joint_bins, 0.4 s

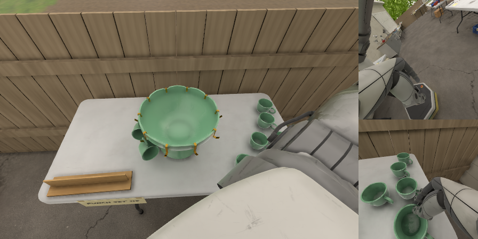R joints 2 99 -115 88 -83 -56 -101, 74 -674 60, 39 36 -85, 38 -90 -21, 0, tips 17 41 134, 25 55 135, 7 56 136, -11 44 65. L joints 96 68 -90 116 127 -105 -137, 484 298 353, 0 0 -100, 93 -37 0, 21, tips 14 -25 134, 16 -76 135, 7 -47 80, -11 -43 71. Torso joints 773. Base. Head -38 50. Camera 114 -49 727, 50 -39 -77, -61 -79 0

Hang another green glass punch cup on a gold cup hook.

129 156 130 149 113 132 135 0 128 129 127 128 128 128 128 127 128 128 129 126 128 128 128 128 128 128 128 50 128 128 128 128 128 128 128 128 128 128 128 128 128 128 128 128 128 128
